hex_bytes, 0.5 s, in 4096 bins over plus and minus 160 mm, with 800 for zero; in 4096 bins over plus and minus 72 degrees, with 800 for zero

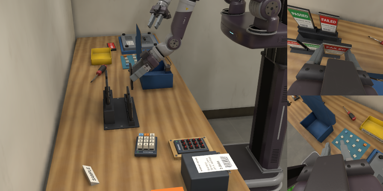R 44 459 1864, -41 66 -63, -84 0 54, 34. L -59 538 1325, -78 62 -9, -12 0 99, 69. Base. Camera 1496, -1 44 90, 100 2 0

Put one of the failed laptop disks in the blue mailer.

7FE7FE7FB800800800A3570283B3ED85B7616D06A3800800800
